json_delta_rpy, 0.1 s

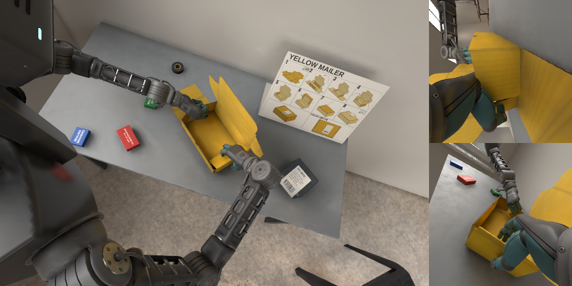R 498 -199 57, 1 9 -100, 10 99 9, 47, tips 15 17 124, 23 79 126, 6 79 126, -10 40 66. L 576 39 45, 88 -11 -46, 11 99 -2, 0, tips 18 -35 107, 20 -49 106, 6 -46 63, -10 -43 56. Base. Camera 210 -273 913, 31 18 -93, 77 -62 14

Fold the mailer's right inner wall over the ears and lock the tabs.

{"right": {"grip": 0.47, "index": {"index_x": 0.3, "index_y": -1.4, "index_z": 0.1}}, "left": {"position": {"x": -0.9, "y": 0.4, "z": 0.3}, "rotation": {"roll": 0.3, "pitch": 1.9, "yaw": 0.1}}}
